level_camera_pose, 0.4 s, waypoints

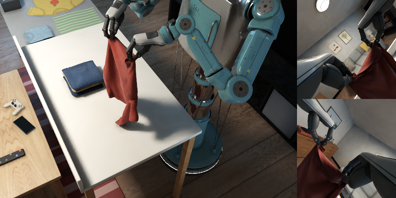R -123 732 944, -17 92 -36, -48 -40 -78, 0, tips 13 44 122, 22 53 124, 3 55 124. L -34 729 818, -41 91 -8, 89 42 19, 0, tips 16 -44 122, 22 -55 125, 5 -54 125. Base. Camera 1171, 2 76 65, 100 -3 0
R469683486483592464452460422000t500500500i500500500m500500500 L492682454459591492589542519000t500500500i500500500m500500500 B500500500

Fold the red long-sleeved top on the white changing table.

R468680486496592461466462414000t508531482i498477488m501488494 L493679457459591490588542521000t504468482i496525487m500512494
